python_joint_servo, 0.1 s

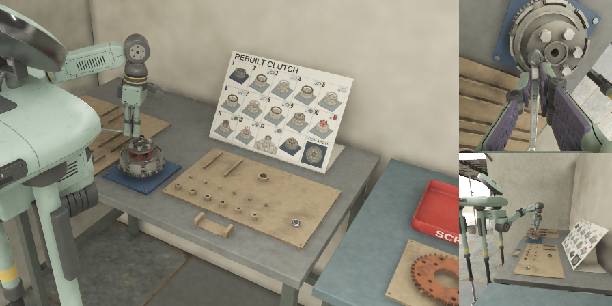R joints -82 109 67 115 58 108 17, 561 135 123, -13 2 -99, -84 -53 10, 10. Torso joints 585. Base. Camera -301 -855 856, 68 50 -53, 61 -79 3
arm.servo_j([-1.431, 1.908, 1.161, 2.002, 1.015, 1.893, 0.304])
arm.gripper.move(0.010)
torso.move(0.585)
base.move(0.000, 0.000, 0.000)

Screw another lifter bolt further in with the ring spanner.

arm.servo_j([-1.396, 1.916, 1.163, 2.003, 1.078, 1.892, 0.835])
arm.gripper.move(0.000)
base.move(0.000, 0.000, -0.001)
